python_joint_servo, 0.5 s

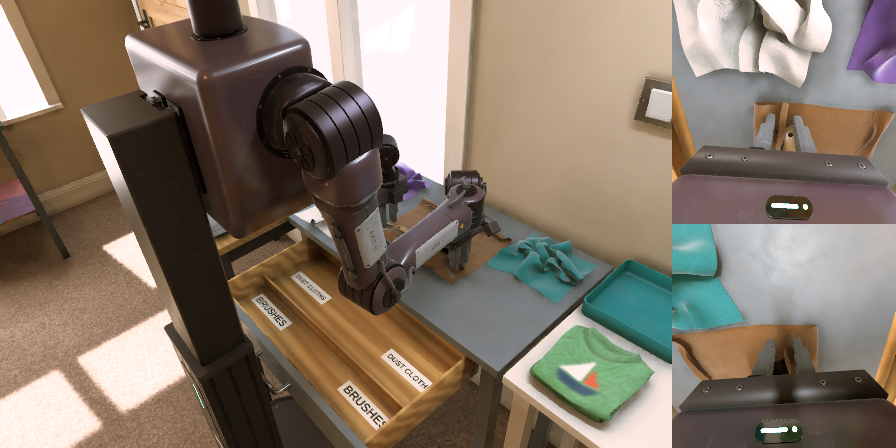R joints 6 -1 -8 85 -35 -92 -47, 465 -125 832, 1 0 -100, -100 0 -1, 26. L joints 4 -2 -11 87 -26 -92 -53, 457 113 832, 0 0 -100, 100 0 0, 26. Torso joints 847. Base. Camera -245 -682 1613, 45 67 -59, 78 -61 -10
right.servo_j([0.111, -0.025, -0.137, 1.487, -0.614, -1.597, -0.820])
right.gripper.move(0.026)
left.servo_j([0.077, -0.029, -0.187, 1.524, -0.455, -1.600, -0.927])
left.gripper.move(0.026)
torso.move(0.847)
base.move(0.000, 0.000, 0.000)

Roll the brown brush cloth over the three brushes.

right.servo_j([0.116, -0.004, -0.161, 1.452, -0.603, -1.556, -0.809])
left.servo_j([0.081, -0.014, -0.203, 1.490, -0.449, -1.562, -0.919])
